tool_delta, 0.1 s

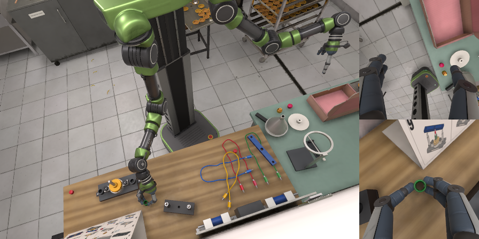R -300 1169 163, -24 80 -54, -92 0 40, 17, tips 0 -17 145, 12 17 146, -12 18 146. L 745 979 898, 5 100 -1, -18 0 -98, 126, tips 0 75 145, 12 -74 147, -12 -74 147. Base. Camera 2047, -9 87 49, 99 10 0

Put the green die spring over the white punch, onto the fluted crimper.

R520512472500500500485t500506498i500494498m500494498 L500500500500500500500 B500500500
